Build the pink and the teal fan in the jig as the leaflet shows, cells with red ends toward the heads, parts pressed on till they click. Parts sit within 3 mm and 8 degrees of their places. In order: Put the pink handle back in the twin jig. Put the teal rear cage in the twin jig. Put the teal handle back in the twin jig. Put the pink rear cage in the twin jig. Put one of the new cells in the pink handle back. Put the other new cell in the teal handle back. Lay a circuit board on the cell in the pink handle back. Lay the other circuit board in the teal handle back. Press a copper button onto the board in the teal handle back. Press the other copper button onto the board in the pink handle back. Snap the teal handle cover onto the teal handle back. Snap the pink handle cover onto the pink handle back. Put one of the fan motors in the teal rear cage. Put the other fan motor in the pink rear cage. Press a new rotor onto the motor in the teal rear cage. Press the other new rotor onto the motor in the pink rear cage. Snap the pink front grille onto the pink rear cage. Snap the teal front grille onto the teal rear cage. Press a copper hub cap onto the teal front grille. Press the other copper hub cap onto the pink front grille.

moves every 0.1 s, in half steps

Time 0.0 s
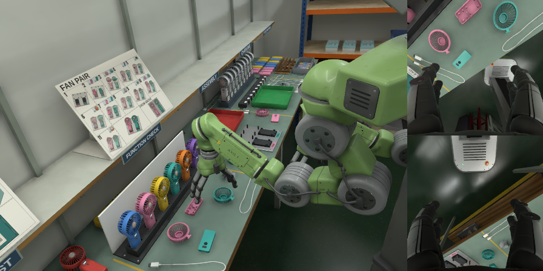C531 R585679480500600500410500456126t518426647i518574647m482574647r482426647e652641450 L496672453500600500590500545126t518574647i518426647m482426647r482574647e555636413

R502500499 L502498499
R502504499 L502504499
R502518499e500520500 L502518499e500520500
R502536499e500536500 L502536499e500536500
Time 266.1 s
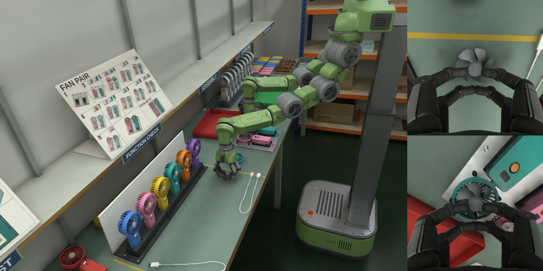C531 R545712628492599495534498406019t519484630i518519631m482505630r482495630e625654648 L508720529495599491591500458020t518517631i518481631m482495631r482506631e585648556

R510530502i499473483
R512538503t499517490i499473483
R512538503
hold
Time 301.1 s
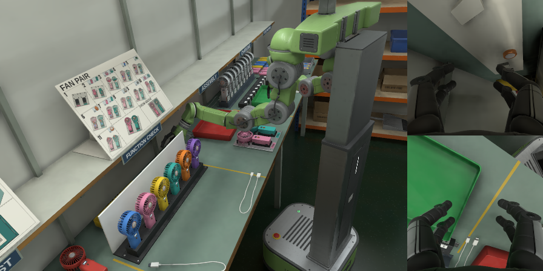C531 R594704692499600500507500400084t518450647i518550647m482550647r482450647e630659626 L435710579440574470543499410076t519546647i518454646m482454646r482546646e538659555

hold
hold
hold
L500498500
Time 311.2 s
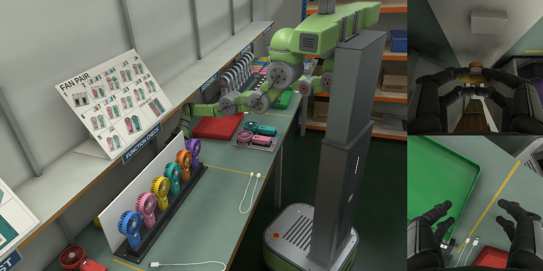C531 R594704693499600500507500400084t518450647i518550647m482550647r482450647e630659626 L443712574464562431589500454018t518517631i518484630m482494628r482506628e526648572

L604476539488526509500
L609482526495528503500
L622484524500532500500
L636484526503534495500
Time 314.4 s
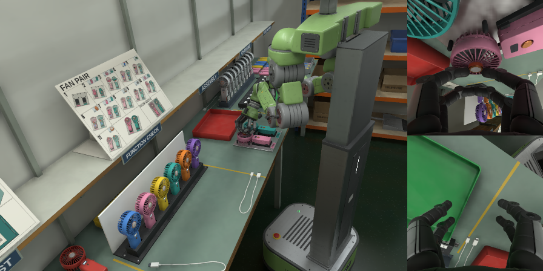C531 R595704692499600500507500400084t518450647i518550647m482550647r482450647e630659626 L534706602451579463557497418018t518517630i518483630m482495627r482505627e572657548

L498528489i500525485
L498528489t501483490i500526484
hold
hold
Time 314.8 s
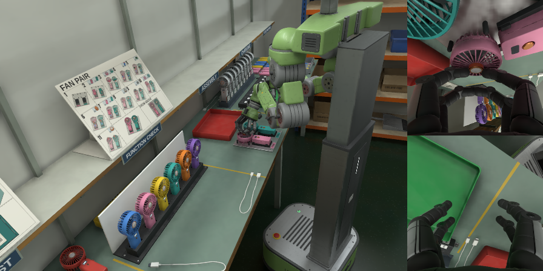C531 R595704692499600500507500400084t518450647i518550647m482550647r482450647e630659626 L534707602451580464557498418018t517518629i518484629m482495627r482506627e572657548

hold
L501512496t501491496i500514494m500509495r500491495
L502500500t500500501i500501500m500501500r500499500
L502498500t500501500i500499500m500499500r500501500
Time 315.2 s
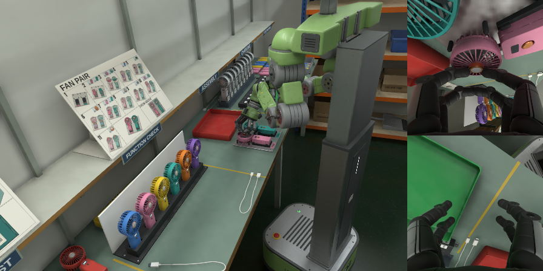C531 R595704693499600500507500400084t518450647i518550647m482550647r482450647e630659626 L534707602452580463557496418018t518518630i518484629m482494627r482506628e572657548

Lt500502500i500498500m500498500r500502500
Lt500502499i500497500m500498499r500502499
Lt500503499i500497500m500498499r500502499
Lt500507501i500493500m500488501r500512501
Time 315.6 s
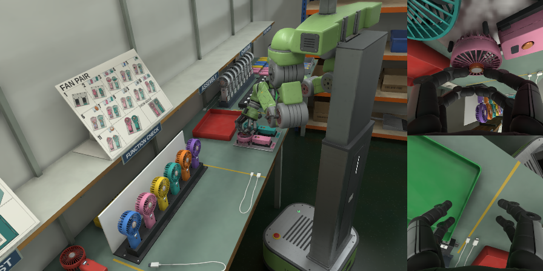C531 R594704693499600500507500400084t518450647i518550647m482550647r482450647e630659626 L534707602451579463557496418023t518521629i518482629m482492627r482508627e572657548

L500496498t500505501i500495501m500487503r500513503
L500486498t500501501i500497501m500488503r500512503
L497474497t500496500i500501501m500495502r500505502
Re500502500 L481466495503500497500t501502500i500496500m500492501r500508501e495474497
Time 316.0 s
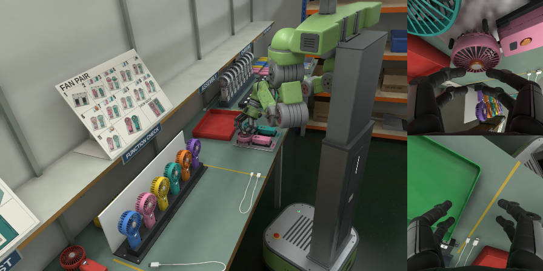C531 R594704693499600500507500400084t518450647i518550647m482550647r482450647e630659626 L534704602451579463557496418031t518524630i518477630m482479630r482521630e572655548

L456462494506500491500t501509501i500490501m500488502r500512501
L424468490511500486500t500513506i500485508m500484508r500516508
L400476489516502483500t500511508m500487508
L383478489519502482500
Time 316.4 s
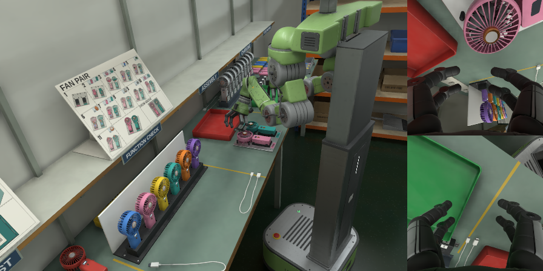C531 R595704693499600500507500400084t518450647i518550647m482550647r482450647e630659626 L520698601459586469557497418055t518535636i518464637m482464636r482536636e569654547

L380478488519502480500
L390482489517502481500
L408484491514500485500
L434488493511500490500
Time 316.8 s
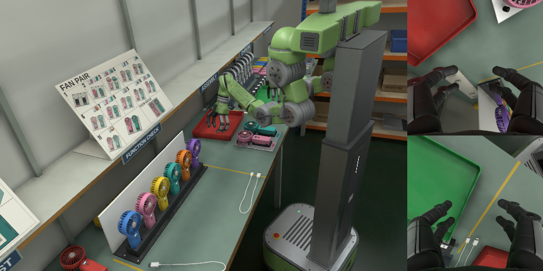C531 R594704693499600500507500400084t518450647i518550647m482550647r482450647e630659626 L498695599471593479556499417059t519537639i518462638m482462638r482538638e560653551

L458490494508500494500
L482496496
hold
hold
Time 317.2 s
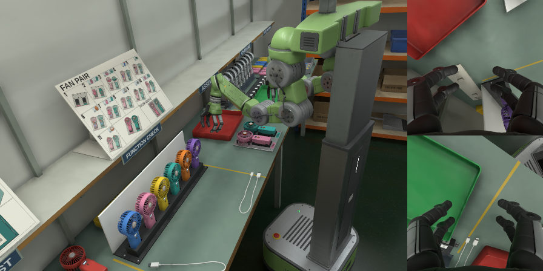C531 R594704693499600500507500400084t518450647i518550647m482550647r482450647e630659626 L492694599474595482556500417059t519538639i518462638m482462638r482538638e556652552

hold
hold
hold
hold
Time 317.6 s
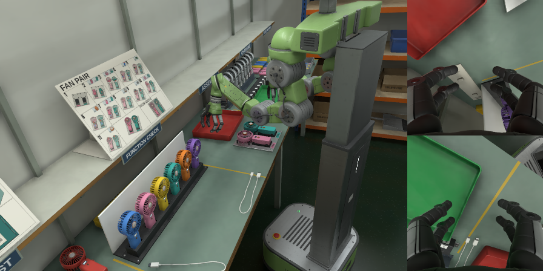C531 R594704693499600500507500400084t518450647i518550647m482550647r482450647e630659626 L492694599474595482556500417059t519538639i518462638m482462638r482538638e557653552

hold
hold
hold
hold
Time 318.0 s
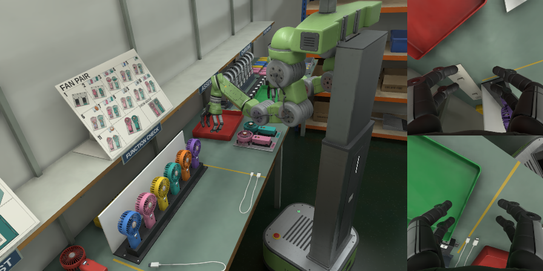C531 R594704693499600500507500400084t518450647i518550647m482550647r482450647e630659626 L492694599474595482556500417059t519538639i518462638m482462638r482538638e557653552

done
